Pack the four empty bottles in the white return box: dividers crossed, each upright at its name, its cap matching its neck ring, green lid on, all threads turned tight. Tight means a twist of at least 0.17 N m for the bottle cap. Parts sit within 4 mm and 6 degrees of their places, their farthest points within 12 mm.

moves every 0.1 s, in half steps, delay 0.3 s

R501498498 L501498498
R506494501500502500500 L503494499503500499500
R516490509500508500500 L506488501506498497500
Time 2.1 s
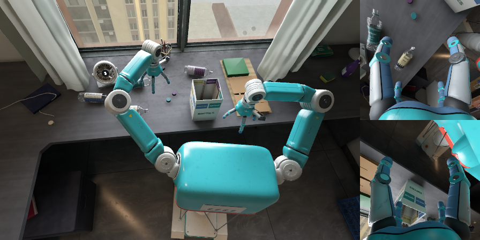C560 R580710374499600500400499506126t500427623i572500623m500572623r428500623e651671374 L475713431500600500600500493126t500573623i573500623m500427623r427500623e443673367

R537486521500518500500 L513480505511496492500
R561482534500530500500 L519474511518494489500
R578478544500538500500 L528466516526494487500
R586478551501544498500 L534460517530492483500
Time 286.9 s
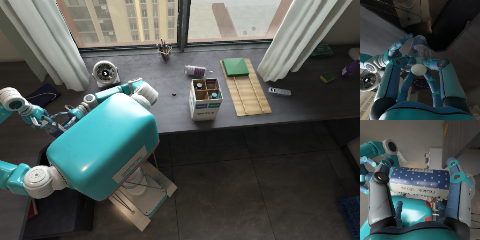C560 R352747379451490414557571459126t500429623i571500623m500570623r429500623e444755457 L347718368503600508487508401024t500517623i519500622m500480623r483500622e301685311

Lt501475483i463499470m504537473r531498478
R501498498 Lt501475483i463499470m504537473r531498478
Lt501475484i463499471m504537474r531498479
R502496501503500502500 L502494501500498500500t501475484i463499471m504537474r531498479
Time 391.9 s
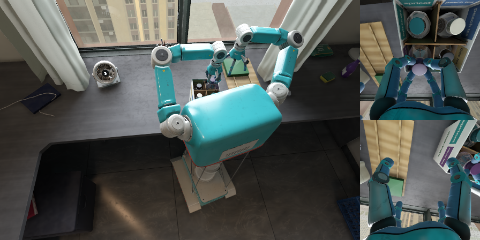C560 R586714465500600500409500541126t500429623i571500623m500571623r429500623e656678474 L556727447503600500432502427027t500519622i520500623m500478623r480500622e485670427

L501522498
L501516498
Le503496499
L499500497
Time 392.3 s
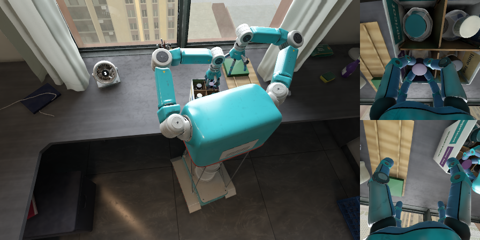C560 R586714465500600500409500541126t500429623i571500623m500571623r429500623e656678474 L556736447503600499432501427027t500519622i520500623m500478623r480500622e485675429

hold
hold
hold
L501500498
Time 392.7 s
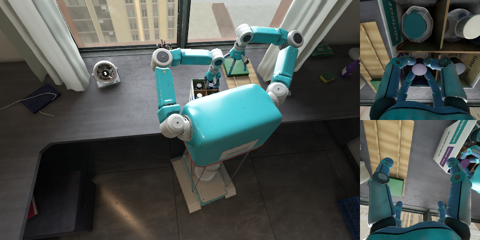C560 R586714465500600500409500541126t500429623i571500623m500571623r429500623e656678474 L556737446503600499432501427027t500519622i520500623m500478623r480500622e485675429

L501502498
L501502498
L501502498t500499500i495499498r504499499
L501504498
L501504498
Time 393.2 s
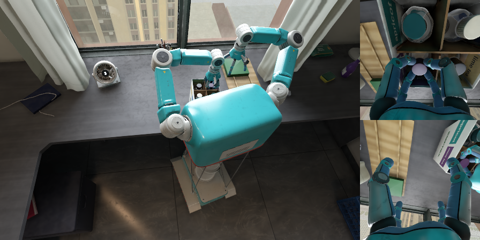C560 R586714465500600500409500541126t500429623i571500623m500571623r429500623e656678474 L556738446503600499432502427027t500519622i520500623m500478623r480500622e485676429

Li495499498r504499499
L500496500t500498499i495499498r504499499
Li495499498r504499499
Li495499498r504499498
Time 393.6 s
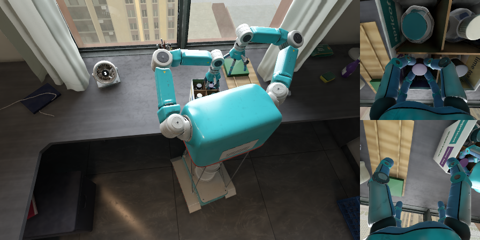C560 R586714465500600500409500541126t500429623i571500623m500571623r429500623e656678474 L557739446503600499432502427027t500519623i520500623m500479622r480500623e485676430

L499498497i495499498r505499498
Li495499498r505499498
L501498498i495499498r504499499
Lt500499499i497499499m500503499r502499499
Lt500501500i499500500m500501500r501500500
Lt500502500i502500500m500498500r499500500
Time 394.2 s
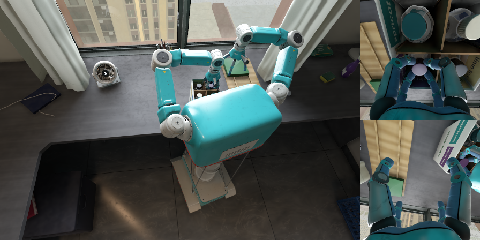C560 R586714465500600500409500541126t500429623i571500623m500571623r429500623e656678474 L556739446503600499432502427027t500519622i520500623m500479622r480500623e485676430

Lt500503500i503500500m500497500r497500500
Lt500503500i503500500m500497500r497500500
hold
Lt500502500i502500500m500500501r498500500
Lt500502501
Lm500501500
Li501500500m500500499r499500500
hold
Lm500499500
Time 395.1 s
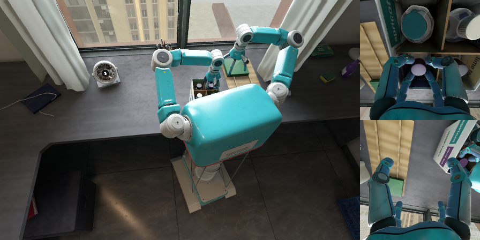C560 R586714465500600500409500541126t500429623i571500623m500571623r429500623e656678474 L556739446503600499432501427035t500524623i524500623m500475623r476500623e485676430

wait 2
L501490498
L501480498
L500470500
L501460498
L499448497
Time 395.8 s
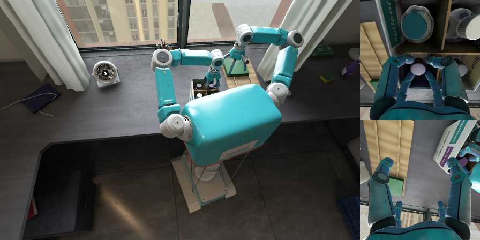C560 R586714465500600500409500541126t500429623i571500623m500571623r429500623e656678474 L556738446503600499432501427036t500525623i525500623m500475623r476500623e485676430

L499442497
L501452498
L503468499
L501484498
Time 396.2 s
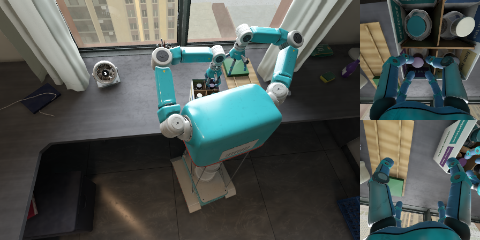C560 R586714465500600500409500541126t500429623i571500623m500571623r429500623e656678474 L556730446503600499432502427036t500525623i525500623m500475623r475500623e485672428

hold
hold
hold
L492498498
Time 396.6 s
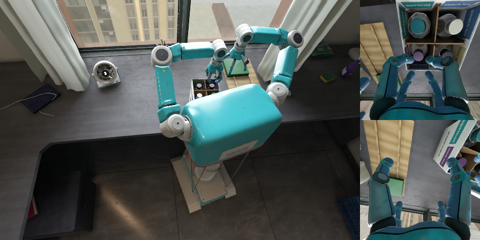C560 R586714465500600500409500541126t500429623i571500623m500571623r429500623e656678474 L556723446503600499432501427036t500525623i525500623m500475623r475500623e485669427

L479498497499500502500
L461498496501500503500
L446498495501500503500
L438498495501500503500e451494481
L441498494503500504500
